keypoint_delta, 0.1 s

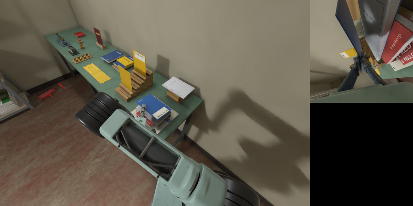R -74 638 495, 5 12 99, -12 99 -12, 1. Base. Head 16 50. Camera 759, 0 77 64, 100 0 0

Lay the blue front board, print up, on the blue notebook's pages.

R500516500499505500500497501 B500500500 E500500
